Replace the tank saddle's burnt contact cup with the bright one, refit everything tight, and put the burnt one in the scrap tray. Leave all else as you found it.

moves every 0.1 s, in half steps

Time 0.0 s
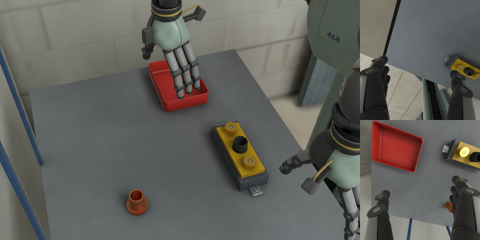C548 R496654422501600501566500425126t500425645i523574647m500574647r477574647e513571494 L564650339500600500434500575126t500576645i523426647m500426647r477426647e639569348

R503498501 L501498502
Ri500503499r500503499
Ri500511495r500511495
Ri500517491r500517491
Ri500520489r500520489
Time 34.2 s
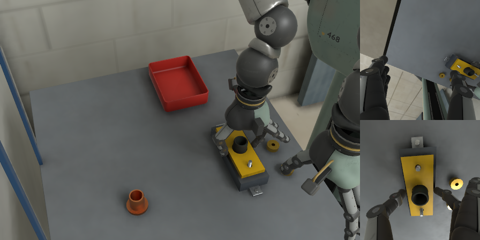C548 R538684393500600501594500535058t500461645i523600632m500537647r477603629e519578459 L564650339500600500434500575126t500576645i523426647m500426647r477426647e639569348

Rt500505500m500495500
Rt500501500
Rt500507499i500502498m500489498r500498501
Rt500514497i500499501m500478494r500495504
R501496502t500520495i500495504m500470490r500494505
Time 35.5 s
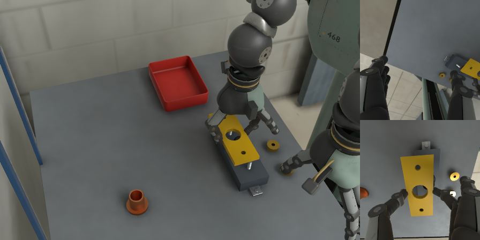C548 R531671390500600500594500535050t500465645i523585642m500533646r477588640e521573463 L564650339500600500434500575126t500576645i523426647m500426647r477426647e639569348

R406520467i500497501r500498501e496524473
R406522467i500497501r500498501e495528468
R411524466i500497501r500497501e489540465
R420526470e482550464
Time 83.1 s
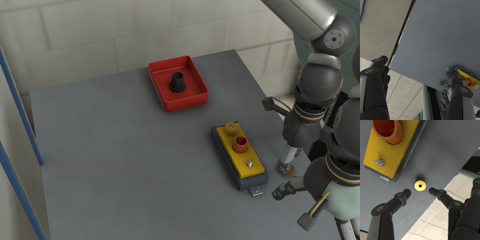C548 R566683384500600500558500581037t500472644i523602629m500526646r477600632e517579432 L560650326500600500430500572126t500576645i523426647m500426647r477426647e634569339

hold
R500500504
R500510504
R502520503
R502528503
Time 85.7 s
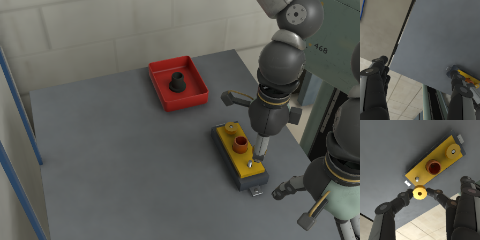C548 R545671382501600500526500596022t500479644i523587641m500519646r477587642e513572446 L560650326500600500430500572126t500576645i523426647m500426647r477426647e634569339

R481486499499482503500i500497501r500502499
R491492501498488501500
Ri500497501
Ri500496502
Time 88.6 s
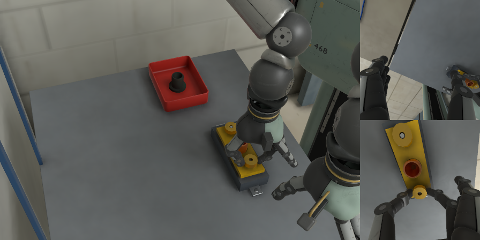C548 R543680381500600500599500516025t500477644i523578645m500520646r477588640e506583441 L559650326500600500430500572126t500576645i523426647m500426647r477426647e634569339

R513498499t500500499
R520496498t500498500m500503500
R522496517t500498499
R523498540t500501499
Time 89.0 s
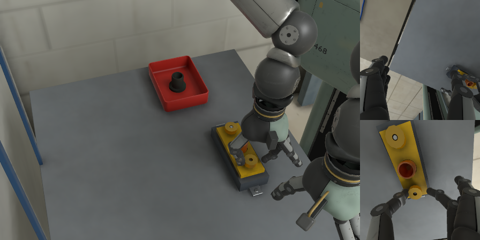C548 R546680383499600500599500515037t500467645i523578645m500522646r477588640e507582441 L559650326501600500430500572126t500576645i523426647m500426647r477426647e634569339

R532500544t500506498m500502500e495494512
R543498530t500510498e506492499
R543498503t500511498
R535500477t500510498
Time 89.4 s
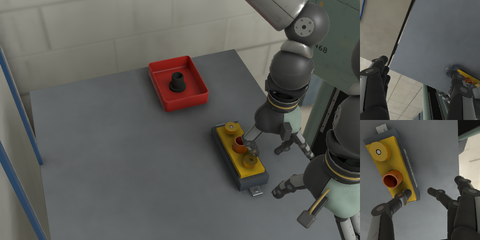C548 R554680387500600500599500515031t500474644i523578645m500523646r477588640e508581441 L560650327500600500430500572126t500576645i523426647m500426647r477426647e634569339

R514500460t500504500i500504498m500501500r500503498
R492500454t500500501i500506497
R473500465t500496501i500511494m500501500r500506495
R462500478t500493502m500501500r500505496
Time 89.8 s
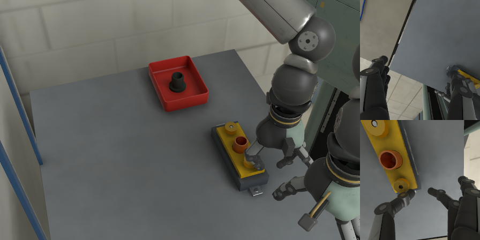C548 R552680377500600501599500516026t500480643i523585641m500524646r477591638e511582435 L560650326500600500430500572126t500576645i523426647m500426647r477426647e634569339

R460500503t500491502
R465500527t500490502
R483500550t500491502
R504502562500500500500i500501500e482494529
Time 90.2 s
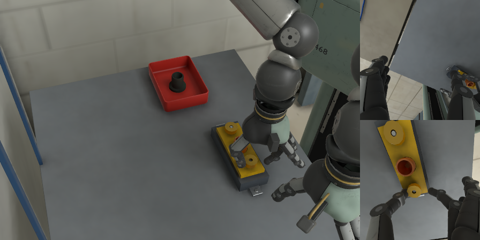C548 R546680381500600500599500516040t500467645i523589639m500525646r477591638e507582440 L559650326500600500430500572126t500576645i523426647m500426647r477426647e634569339

R527500551t500502500
R541498531t500506499
R543500503t500508499
R534500478t500509499
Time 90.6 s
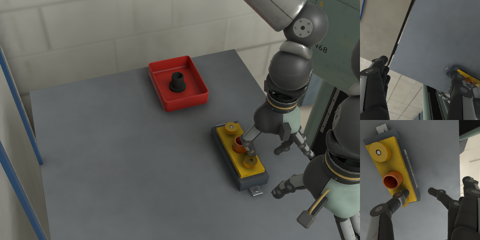C548 R553680387500600501599500515038t500469645i523590639m500525646r477591638e507581441 L560650327500600500431500572126t500576645i523426647m500426647r477426647e634569339

R515498459t500509499
R493500448t500505499
R473502458
R461500477t500497501
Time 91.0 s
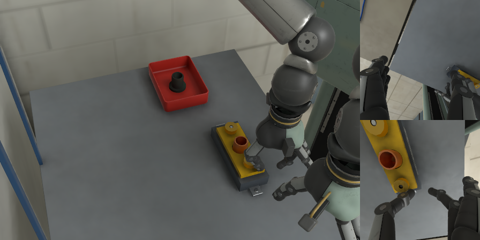C548 R553680378500600500599500516027t500480643i523590639m500525646r477591638e511582435 L560650326500600500430500572126t500576645i523426647m500426647r477426647e634569339

R461500504t500494501
R468500528t500493502
R484500549t500492501e480494530
R505502564t500495501
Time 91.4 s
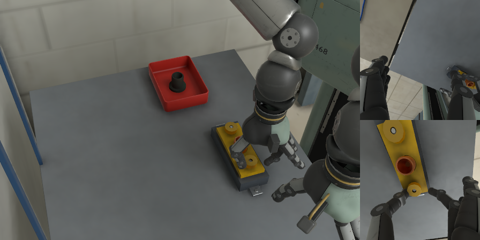C548 R546680382500600500599500516041t500467646i523590639m500525646r477591638e507582440 L559650326501600500430500572126t500576645i523426647m500426647r477426647e634568339

R528502556t500502499
R542500533t500507499
R543498503t500509499
R534500478t500510499
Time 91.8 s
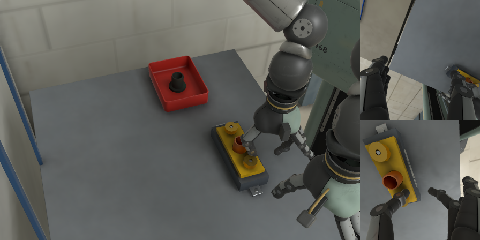C548 R553681387500600500599500515037t500471645i523590639m500525646r477591638e507582441 L560650327500600500431500572126t500576645i523426647m500426647r477426647e634568339

R515500459t500509499
R494498450t500505499
R472500461
R461500477t500497500
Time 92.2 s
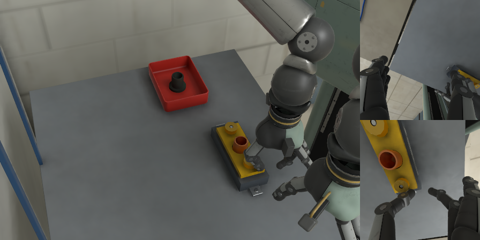C548 R552680378500600500599500516027t500481643i523590639m500525646r477591638e511583435 L560650326500600500430500572126t500576645i523426647m500426647r477426647e634569339

R460500503t500494501e488498516
R467500524t500492502
R478500526t500492502
R491502524t500494502
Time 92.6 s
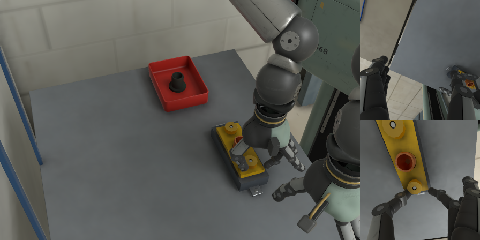C548 R546681379500600500599500516035t500472645i523590639m500525646r477591638e508582439 L559650326500600500430500572126t500576645i523426647m500426647r477426647e634569339

hold
hold
hold
R506500526t500503499
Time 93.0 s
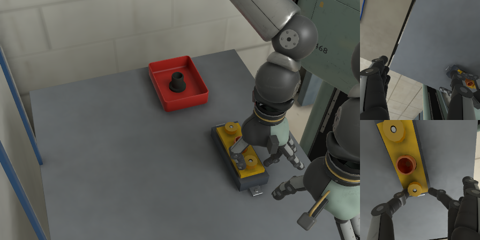C548 R546681380500600500599500516038t500469646i523590639m500525646r477591638e508582439 L560650326500600500430500572126t500576645i523426647m500426647r477426647e634569339

R514500548t500504499
R529500550t500507498
R542500533t500510498
R544498504t500512498
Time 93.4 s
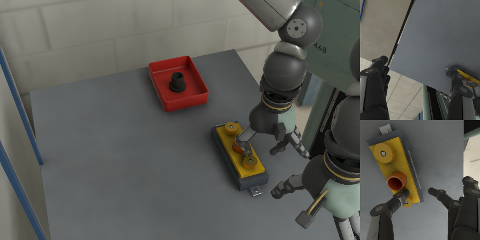C548 R551681388500600500599500516037t500470645i523590639m500525646r477591638e506582442 L559650327500600500431500572126t500576645i523426647m500426647r477426647e634569339

R535498477t500510498
R515500459t500507498
R492500454e519502477
R474500464t500501500e508500490
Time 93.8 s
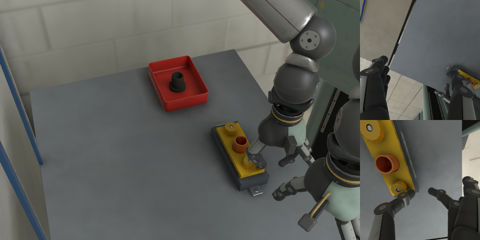C548 R553681379500600500599500516027t500481642i523590639m500525646r477591638e511582436 L560650326500600500430500572126t500576645i523426647m500426647r477426647e634569339

R463498480t500497501
R461498504t500495502
R468500528t500493502
R484500549t500491503
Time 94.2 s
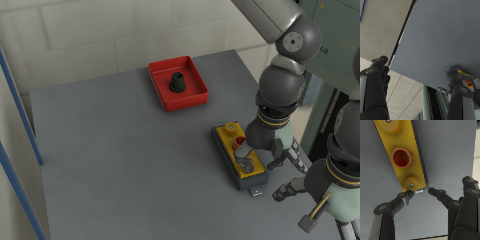C548 R547681377500600499599500517029t500479643i523590639m500525646r477591638e509582438 L560650326500600500430500572126t500576645i523426647m500426647r477426647e634569339

R503500568t500493502
R530492563t500501500
R549484541t500507499
R553488499t500509498
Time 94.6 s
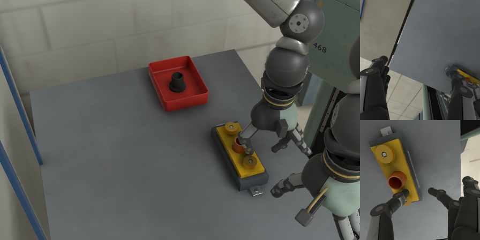C548 R551679388500600499599500516040t500467646i523590639m500525646r477591638e507581442 L559650327500600500431501572126t500576645i523426647m500426647r477426647e634568339

R543496466i500502499e535496461
R515500450t500503499i500507495r500508494
R487500450i500509493m500501500r500507495
R462498467t500499500i500509493
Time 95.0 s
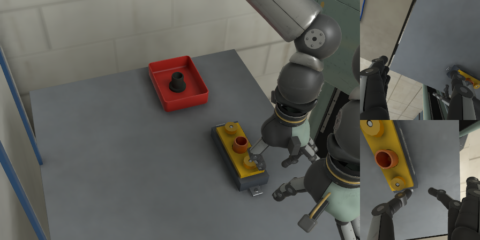C548 R554679377500600500599500516034t500473644i523597634m500525646r477597635e513581435 L560650326500600500430500572126t500576645i523426647m500426647r477426647e634569339

R446498490i500507495r500504496
R446506518r500505495
R456512535500492500500i500502498
R477510527500454500500e488494523
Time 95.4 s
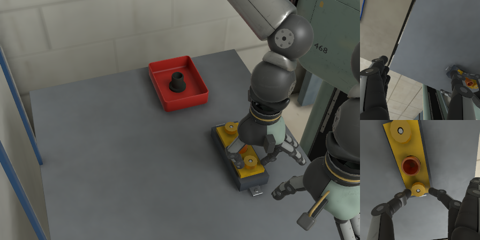C548 R544680380500600500598500518036t500472644i523601631m500526646r477600631e507582440 L559650326500600500430500572126t500576645i523426647m500426647r477426647e634568339

R493502511499414503500e509482511
R502498503499396503500i500503497r500501499e516480504
R503498501501392502500i500503497m500499500
R501498502501392502500t500504500m500496500
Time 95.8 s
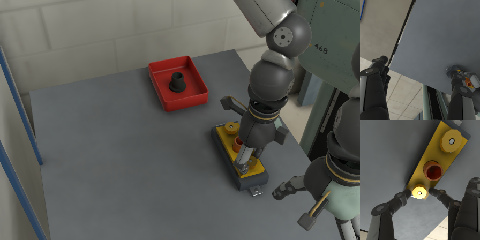C548 R543681381500600500553500585036t500472644i523600632m500525646r477602629e510578442 L560650326500600500430500572126t500576645i523426647m500426647r477426647e634569339

R499498503500400500500t500507500e517480502
R499500503500436500500t500509500i500503497m500496500
R501498502t500504500m500496500
Rt500501500m500496500
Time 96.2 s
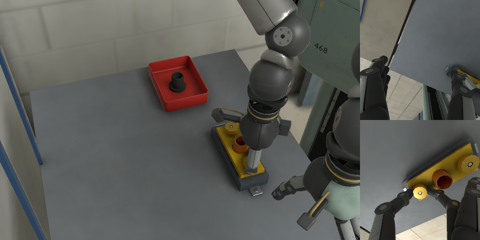C548 R543681381500600500517500598026t500478645i523599632m500521646r477602629e512575443 L560650326500600500430500572126t500576645i523426647m500426647r477426647e634568339

R502500503500500500500t500498500m500499500
R500500504500506500500t500514495i500502498m500479492r500499501
R501498502500536500500t500529486i500499501m500460477r500497503
R501498502499570498500t500539477i500496503m500450462r500495504
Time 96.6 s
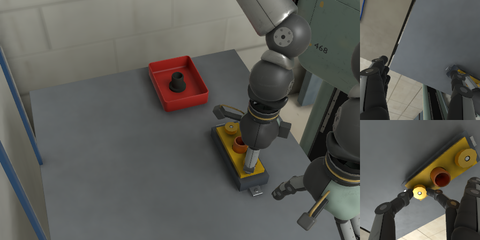C548 R543681381500600500528500596022t500479644i523598633m500518646r477602630e512576442 L560650326500600500430500572126t500576645i523426647m500426647r477426647e634569339

R501498502499586498500t500537479i500494504m500452465r500494505
R499498503500588500500t500535480i500494505m500453467r500494505e488516495
R502496503500586500500t500534482i500493505m500454469r500494505
R502496503498586501500t500533482i500493504r500493505
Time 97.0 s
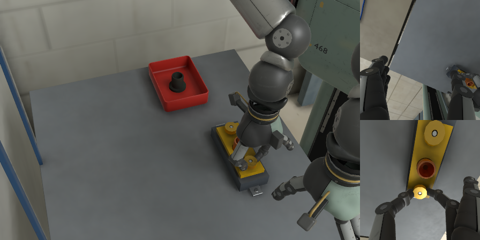C548 R543681381500600500585500552021t500480644i523591639m500518645r477594636e508580442 L560650326500600500430500572126t500576645i523426647m500426647r477426647e634569339

R502496503497586499500t500532483i500494504m500455471r500493504
R502496503499586498500i500496502m500456471r500493504e490514499
R502496503499588498500i500495503r500493504
R502496503500586500500i500497502m500456472r500493504
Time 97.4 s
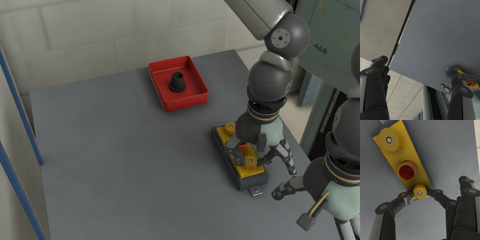C548 R543681381500600500599500489021t500480644i523584642m500518645r477586641e506583441 L559650326500600500430500572126t500576645i523426647m500426647r477426647e634569339

R502496503500586500500i500496502r500494503
R502496503500582500500t500531484i500498501r500494503e493512495
R502496503500550500500i500499500r500495503
R502496503500518500500i500499500
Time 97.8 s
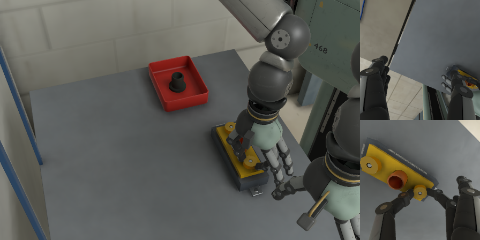C548 R543681381500600500584500445021t500480644i523582644m500518646r477579644e504586440 L559650326500600500430500572126t500576645i523426647m500426647r477426647e634568339

hold
Ri500497501m500457472
Rt500524489i500498501m500465481
R502496503498496501500t500509497i500501500m500487495
R502496503500492500500t500499500m500500501r500501500
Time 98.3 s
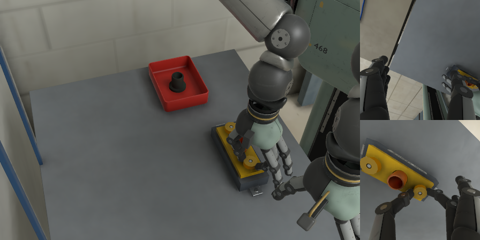C548 R543681381500600500584500446022t500480644i523580644m500519646r477578645e504586441 L559650326500600500430500572126t500576645i523426647m500426647r477426647e634568339

R502496503500492500500m500501500
R502498503500494500500t500499500
R501498502500494500500m500500499
R501498502500494500500t500498499m500502499
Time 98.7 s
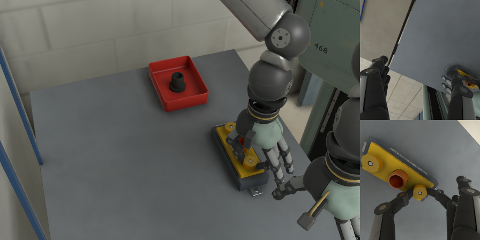C548 R543681381500600500587500450026t500477644i523581644m500521646r477579645e504586441 L560650326500600500430500572126t500576645i523426647m500426647r477426647e634568339

R501498502500494500500t500497500m500503500
R501500502500488500500t500497499m500503500
R499500503500458500500t500498500
R499498503499424503500i500510494m500502500r500510494e511484503
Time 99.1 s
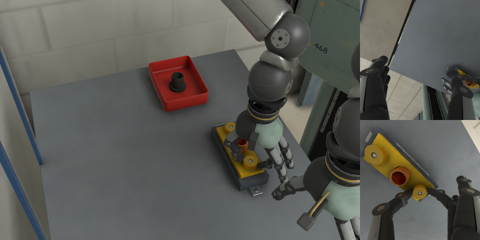C548 R543681381500600500596500472032t500475644i523582644m500524646r477579645e504585441 L560650326500600500430500572126t500576645i523426647m500426647r477426647e634568339

R501498502499408503500t500498501i500515490r500516490
R502498503500404500500i500516489m500502501
R501498502500404500500i500512491r500513491e511484503
R499498503501406502500i500508493r500510492
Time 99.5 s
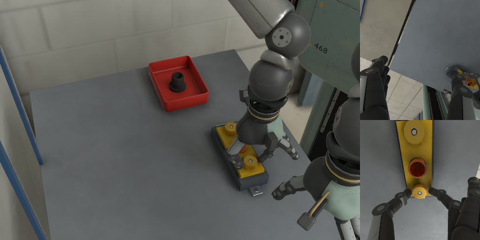C548 R543681381500600500591500542035t500473645i523598633m500526647r477596635e507581442 L559650326500600500430500572126t500576645i523426647m500426647r477426647e634569339

R501498502501406502500i500505496r500508494
R501500502500412500500t500501500i500504497m500498500e514484504
R501498502500444500500t500504500m500494500
R499498503500480500500r500501499
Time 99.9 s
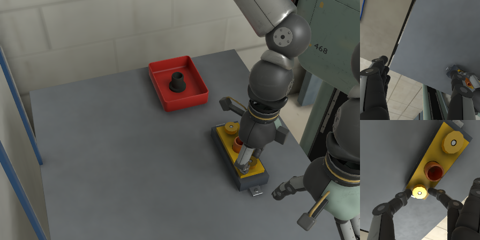C548 R543681381500600500558500582031t500475645i523603629m500523647r477602629e510578442 L560650326500600500430500572126t500576645i523426647m500426647r477426647e634569339

R499498503500496500500t500504500m500495500
Rt500504500m500495500
Rt500504501
Rt500506498i500499501m500489496r500499500
R501500502500506500500t500520492i500497503m500469485r500495504
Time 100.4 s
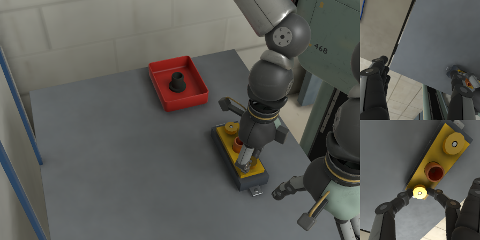C548 R543681381500600500557500582025t500477645i523603629m500520647r477603629e510577442 L560650326500600500430500572126t500576645i523426647m500426647r477426647e634569339

R501500502500534500500t500531483i500493506m500455470r500494505
R501498502499562498500t500528486i500492506m500458474r500494505
R501498502497576499500i500493506m500459476r500494505
R501496502498574501500t500526488i500494505m500460477r500494505
